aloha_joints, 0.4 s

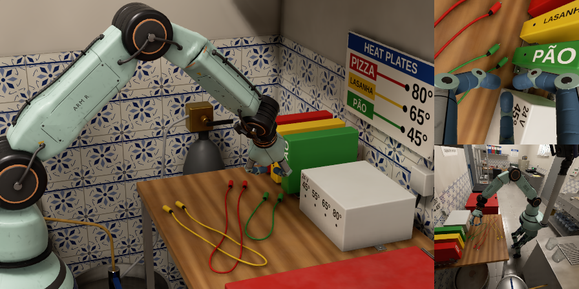R joints -6 35 93 59 33 -40, 609 189 119, 34 52 -79, 94 -13 32, 19, tips 0 -17 133, 15 9 133, -15 9 133. Torso joints 285. Base. Camera -13 -1258 817, 29 88 -37, 95 -31 0
[-0.112, 0.605, 1.627, 1.033, 0.569, -0.690, 0.13, 0.000, -0.017, 0.133, 0.015, 0.009, 0.133, -0.015, 0.009, 0.133, 0.285, 0.000, 0.000, 0.000]

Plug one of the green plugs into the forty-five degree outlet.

[-0.105, 0.614, 1.620, 1.067, 0.554, -0.678, 0.13, 0.000, -0.018, 0.133, 0.015, 0.009, 0.133, -0.015, 0.009, 0.133, 0.285, 0.000, 0.000, 0.000]
